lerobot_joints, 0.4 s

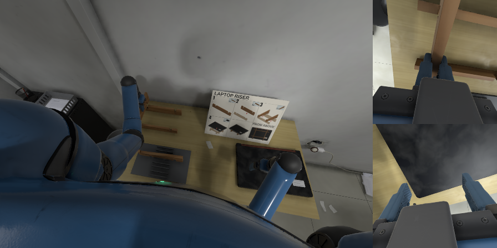R joints 17 -12 129 0 -110 -17, 352 -301 881, 10 -4 -99, 0 -100 4, 94. L joints 29 28 75 0 -103 -22, 538 467 866, 0 0 -100, 12 -99 0, 14. Torso joints 693. Base. Camera 95 20 1603, 49 15 -86, 29 -96 0
{"right_j1.pos": 17.2, "right_j2.pos": -12.1, "right_j3.pos": 128.6, "right_j4.pos": -0.2, "right_j5.pos": -110.3, "right_j6.pos": -17.2, "right_grip.pos": 100, "left_j1.pos": 28.8, "left_j2.pos": 28.1, "left_j3.pos": 74.8, "left_j4.pos": 0.1, "left_j5.pos": -102.7, "left_j6.pos": -21.8, "left_grip.pos": 15, "t1.pos": 693.4, "forward.pos": 0.0, "left.pos": 0.0, "turn_left.pos": 0.0}

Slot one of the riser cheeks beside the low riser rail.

{"right_j1.pos": 17.3, "right_j2.pos": -12.1, "right_j3.pos": 128.6, "right_j4.pos": -0.2, "right_j5.pos": -110.3, "right_j6.pos": -17.2, "right_grip.pos": 100, "left_j1.pos": 28.8, "left_j2.pos": 27.6, "left_j3.pos": 71.7, "left_j4.pos": 0.1, "left_j5.pos": -99.0, "left_j6.pos": -21.8, "left_grip.pos": 0, "t1.pos": 693.4, "forward.pos": 0.0, "left.pos": -0.1, "turn_left.pos": 0.0}
